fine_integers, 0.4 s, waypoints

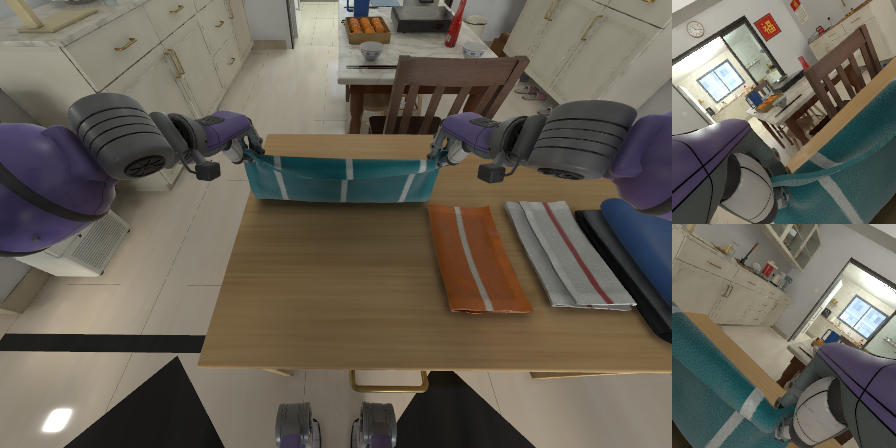R 555 -197 907, 32 11 -94, 89 31 33, 0, tips 11 41 124, 22 49 125, 4 54 126, -13 47 122. L 557 163 908, 31 -11 -94, -89 32 -33, 0, tips 12 -51 119, 22 -56 125, 4 -60 126, -12 -51 122. Base. Head 0 54. Camera 182 0 1213, 58 0 -81, 0 -100 0
55495,-19750,90698,16939,23746,4092,0,1058,4106,12434,2205,4940,12536,446,5400,12614,-1287,4720,12190,55668,16309,90844,-16771,23882,-4000,0,1173,-5132,11903,2212,-5586,12548,361,-6042,12555,-1227,-5136,12169,0,0,0,-4,9507

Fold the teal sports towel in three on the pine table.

50342,-19760,86828,15742,24793,4193,46,2123,8478,9743,1753,2364,11109,504,3780,11746,-1279,4746,12146,50540,16388,87003,-15587,24944,-4072,0,2045,-7712,10195,1965,-3123,11321,473,-4543,11853,-1228,-5128,12170,-17,-22,-1,-8,9507
